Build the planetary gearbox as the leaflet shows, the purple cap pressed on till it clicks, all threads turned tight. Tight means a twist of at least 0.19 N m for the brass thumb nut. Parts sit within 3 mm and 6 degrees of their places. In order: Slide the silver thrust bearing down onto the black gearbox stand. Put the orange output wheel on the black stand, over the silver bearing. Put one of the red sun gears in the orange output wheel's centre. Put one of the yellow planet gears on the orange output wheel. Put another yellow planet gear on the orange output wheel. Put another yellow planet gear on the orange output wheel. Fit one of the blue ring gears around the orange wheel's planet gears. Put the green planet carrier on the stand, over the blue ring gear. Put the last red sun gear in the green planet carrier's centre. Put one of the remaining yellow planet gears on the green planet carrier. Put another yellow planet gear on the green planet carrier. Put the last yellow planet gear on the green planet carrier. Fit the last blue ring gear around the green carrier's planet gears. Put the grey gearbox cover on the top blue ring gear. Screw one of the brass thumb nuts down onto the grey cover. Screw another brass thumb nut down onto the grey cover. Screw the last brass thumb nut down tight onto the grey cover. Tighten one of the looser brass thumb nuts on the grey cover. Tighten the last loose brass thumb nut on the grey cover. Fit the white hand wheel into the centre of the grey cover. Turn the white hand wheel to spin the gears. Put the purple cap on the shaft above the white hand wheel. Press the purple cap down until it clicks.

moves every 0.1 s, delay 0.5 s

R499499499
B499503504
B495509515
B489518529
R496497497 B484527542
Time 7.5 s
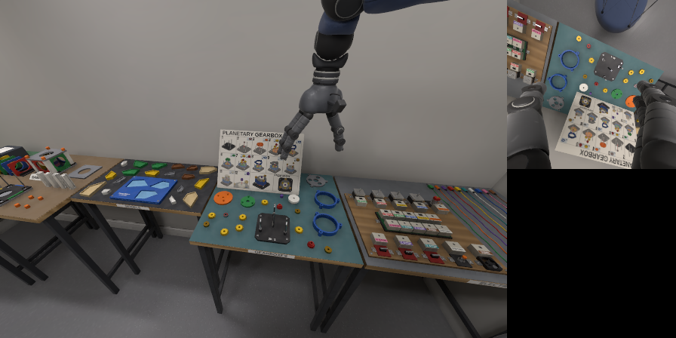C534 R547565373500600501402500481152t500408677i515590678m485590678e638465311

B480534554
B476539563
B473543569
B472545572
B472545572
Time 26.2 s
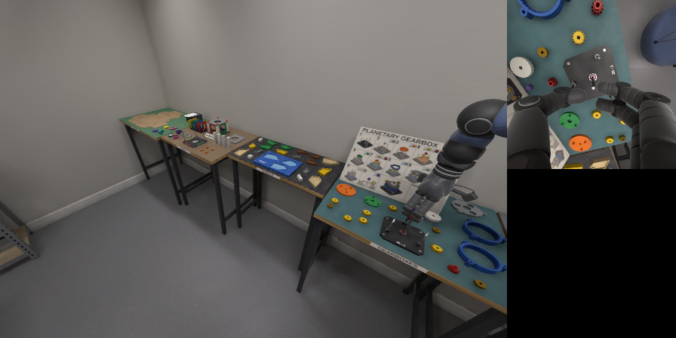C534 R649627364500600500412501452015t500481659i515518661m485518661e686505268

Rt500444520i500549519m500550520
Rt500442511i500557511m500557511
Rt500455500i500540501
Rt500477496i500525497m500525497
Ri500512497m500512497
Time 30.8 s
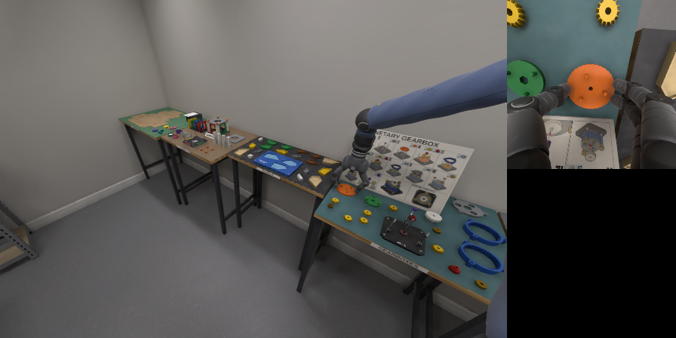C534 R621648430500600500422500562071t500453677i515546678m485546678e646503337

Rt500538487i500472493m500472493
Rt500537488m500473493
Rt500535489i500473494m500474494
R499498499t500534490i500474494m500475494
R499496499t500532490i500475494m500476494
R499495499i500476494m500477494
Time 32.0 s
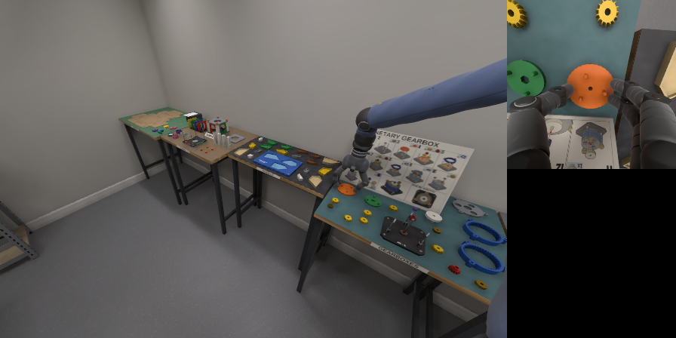C534 R621647429500600500422500562061t500458677i515542678m485541678e646503337

R516480457499502500500
R516480457499502500500
R515481460499502500500
R514483462499502499500e525509464
R513484464499502499500e524514466
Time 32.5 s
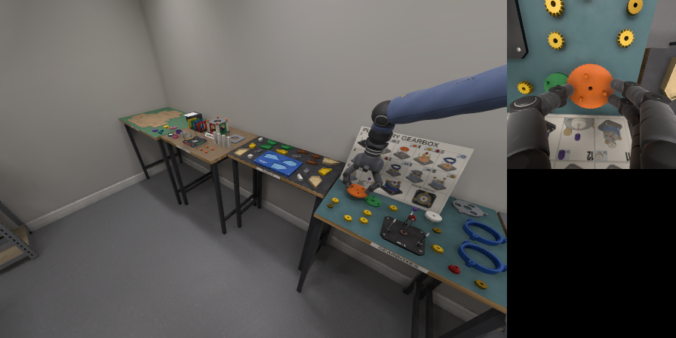C534 R627637415500600501423499564061t500458677i515542678m485541678e656499323

R513485467499502500500e520513469
R512485470499502500500
R511485470e508495473
R511488468498502499500e498477475
R512490467e490464475
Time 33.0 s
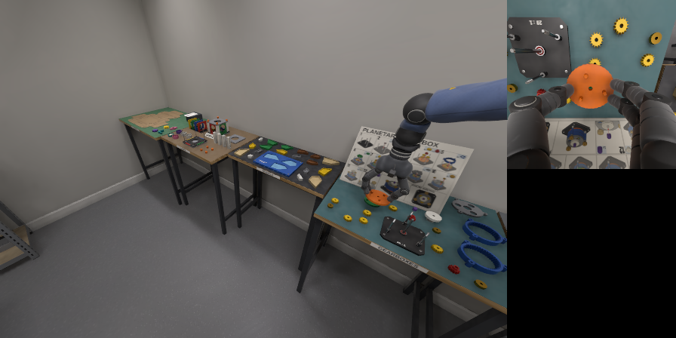C534 R636628393500600501426499567061t500458677i515542678m485541678e672500300

R513493467499502499500e491469474
R513495468e499485472
R510501474500501500500e505499478
R506507484
R502508491499501500500
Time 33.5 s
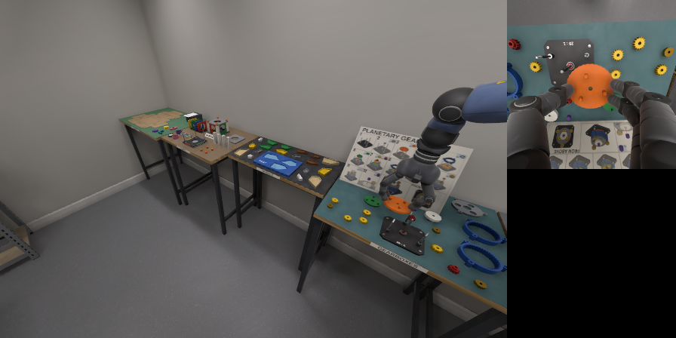C534 R642622377500600501428499570061t500458677i515542678m485541678e679499282

hold
hold
hold
hold
R500500500
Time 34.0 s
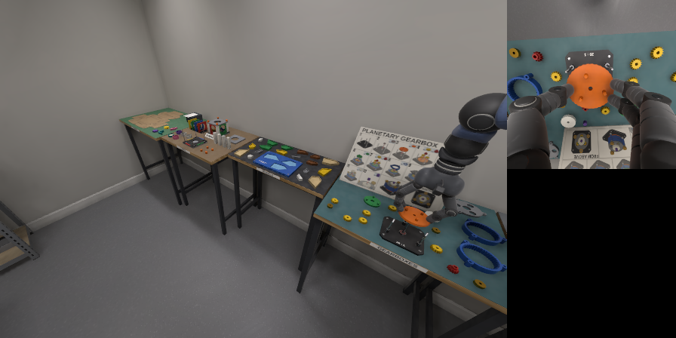C534 R648624364500600501430499571061t500458677i515542678m485541678e679491269

R500502500501499501500
R499504500
R499505499
R499508499
R499512499
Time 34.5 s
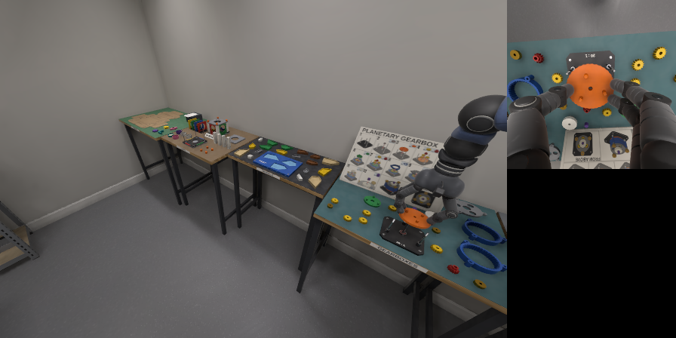C534 R648624363500600500430500571061t500458677i515542678m485541678e679492269

R499518499
R500523499
R500526499
R499526498
R499518498
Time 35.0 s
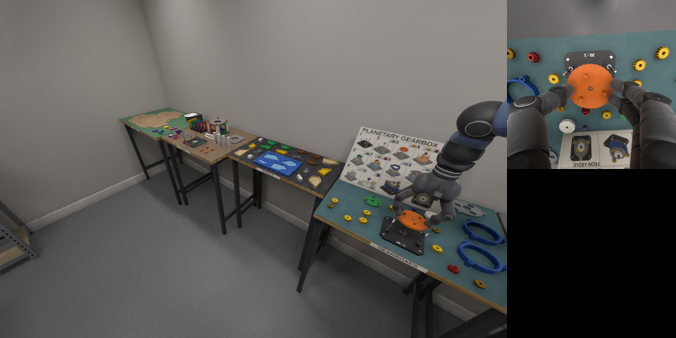C534 R648628364499600501429499571061t500458677i515542678m485541678e680494269

R499510499
R499504499
Re500501502
hold
hold
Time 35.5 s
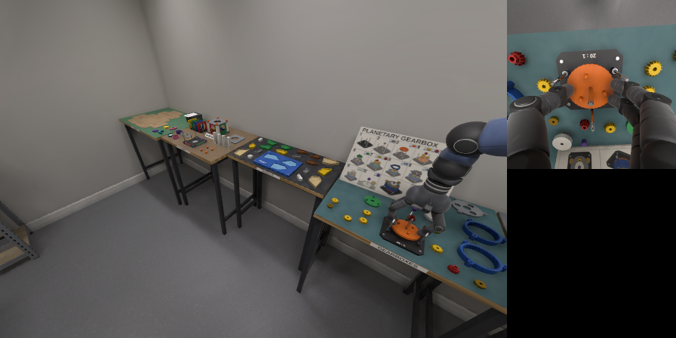C534 R648642364499600500429499571061t500458676i515542678m485541678e684503273

Rt500529492i500478495m500478495
Rt500521495i500484497m500484497
Rt500507499i500495499m500495499
Rt500496500i500503500m500503500
Rt500495500i500504500m500505500
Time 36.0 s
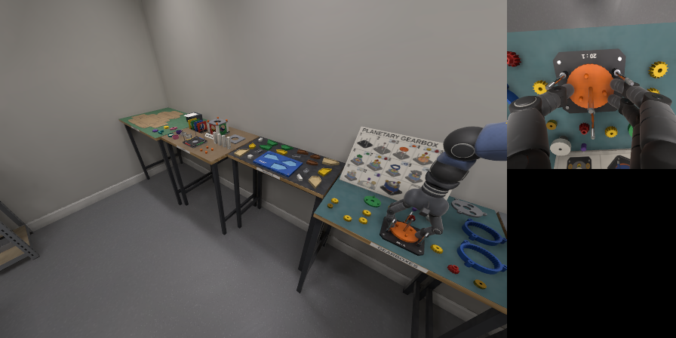C534 R648644364499600501429499571061t500458676i515542678m485541678e684505275

Rt500494500i500505500m500505500
R499498499t500497500i500503500m500503500
Ri500501500
R499496499
R499487499
R499477499
R499469498
R499465499
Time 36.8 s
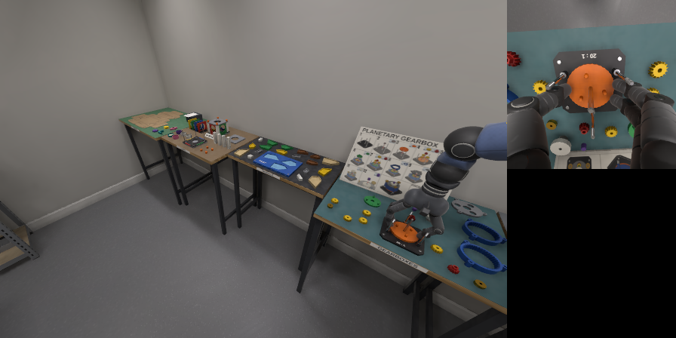C534 R648644364499600501429499571070t500453676i515546678m485546678e684505275

R499466499
R499473499
R500484499
hold
hold
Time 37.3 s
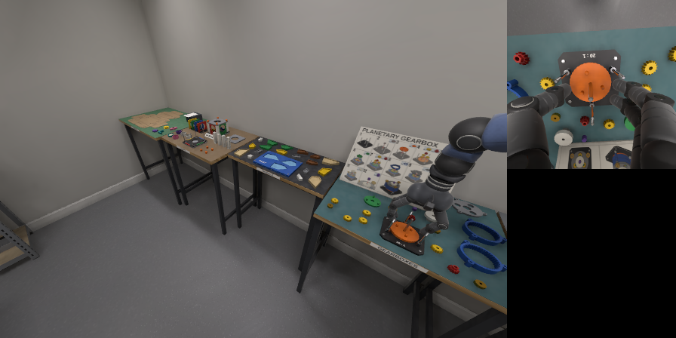C534 R648636364499600501429499571070t500453676i515546678m485546678e682499271

hold
hold
R499498499t500494503i500506502m500506502
Rt500480504i500521503m500521503
Rt500469503i500530502m500530502
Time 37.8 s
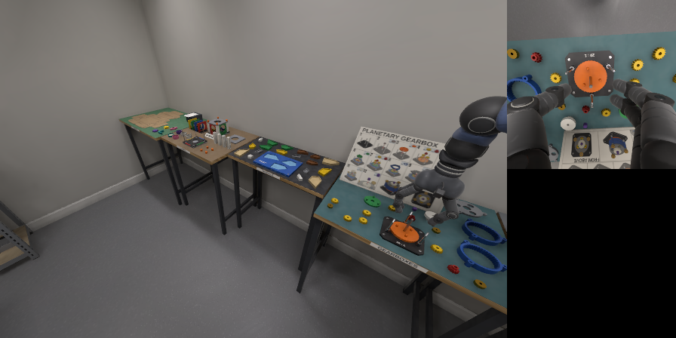C534 R648625364499600501429499571070t500453676i515546678m485546678e680493268

Rt500465498i500537498m500537498
Rt500477497m500527497
Rt500484496i500515497m500515497
hold
Rt500496499
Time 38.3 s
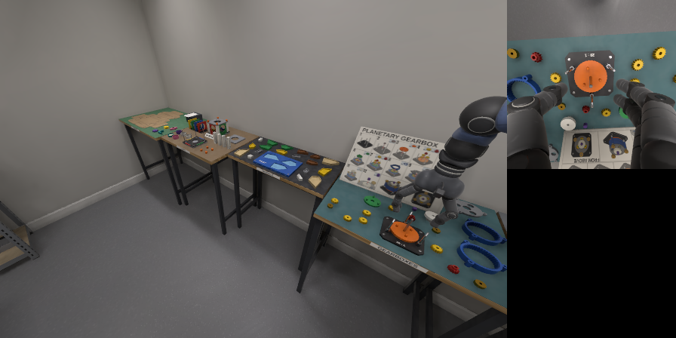C534 R648625364499600501429499571095t500440680i515558681m485558681e680493268

R500498500500501500500t500504500i500496500m500496500
R503500502500504500500t500513500i500488500m500488500e500502503
R505502504500507500500
R507502505500508500500t500510499i500490499m500490499
R508502505500509500500t500507499i500490499m500490499
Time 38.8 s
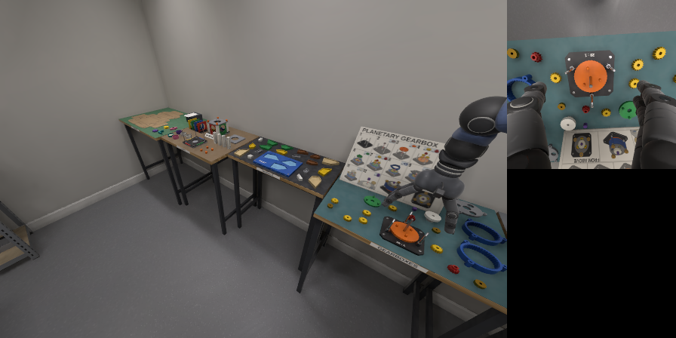C534 R648625364499600501429499571152t500408677i515590678m485590678e680493268

R509502506500510500500t500507500i500489500m500489500
R509503508500511499500t500506500i500489500m500488500
R511503509500513499500t500507500i500488500m500488500
R512504509500514499500t500507500i500489500m500488500
R513505509500514499500t500508500i500488500m500488500
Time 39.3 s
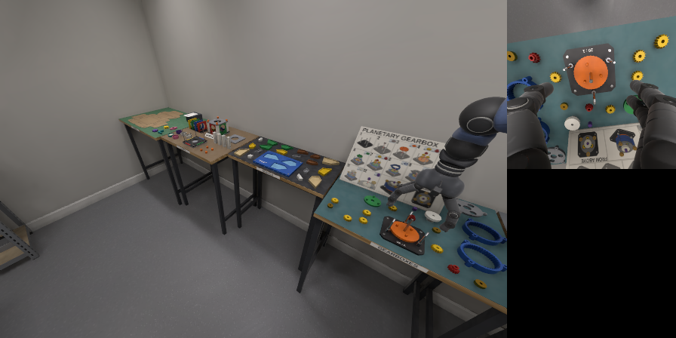C534 R651626366499600500437499578132t500422677i515576678m485576678e680494269

R512506509501514500500t500508500i500488500m500488500
R511507509501513500500t500509500i500488498m500488497
R511509508500512499500t500509500i500488492m500488491
R511511509500512499500t500509500i500488487m500487486
R511511508500512500500t500509500i500488484m500488485
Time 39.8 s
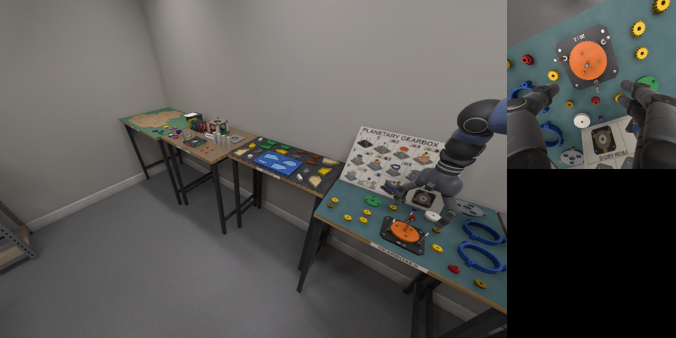C534 R657629371500600500458500591103t500432677i515559678m485558678e682498273

R509510506500511500500t500511495i500489489m500489490e503512509
R507509505500509499500t500512490i500490495m500490496
R506509505501508499500t500512486i500490499m500494499
R507509505501508499500t500512487i500494500m500495500
R506508503500507500500t500510491i500494500m500495500
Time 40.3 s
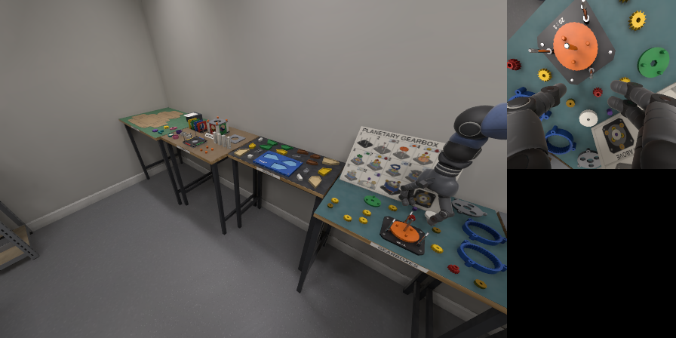C534 R664635377500600500481500598070t500446677i515539668m485538667e684505277

R504507503500505500500t500508496
R503506502500504500500t500506499m500497500
R502506501500503499500t500505500
R501505501501502499500t500503500
R501504501501502500500t500504499i500498499m500498499
